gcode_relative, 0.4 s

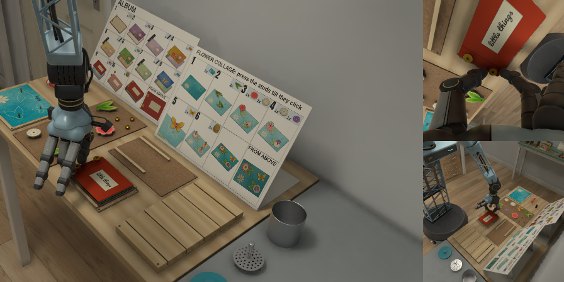R 693 46 872, -1 -1 -100, -93 -36 1, 25, tips 0 -25 176, 30 125 156, 0 23 178, -30 123 159. Base. Camera 110 -757 1666, 67 45 -59, 61 -79 10

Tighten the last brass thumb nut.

G91 G1 X0.1 Y0.0 Z0.0 A0.0 B0.0 C0.4 S16.6
M100 (thumb) 0.0 3.7 0.1
M100 (middle) 0.0 -4.5 0.4
